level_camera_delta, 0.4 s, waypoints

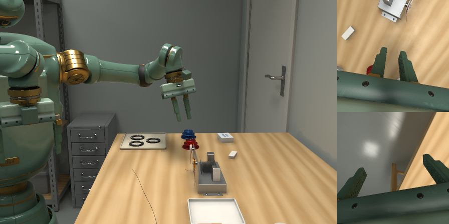R -318 266 734, 0 100 0, 86 0 51, 110. L 52 273 1105, 21 96 -19, -96 17 -22, 24. Camera 1232, 0 23 97, 100 0 0

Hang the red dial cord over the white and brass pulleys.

R500500500 L499498501501500500500
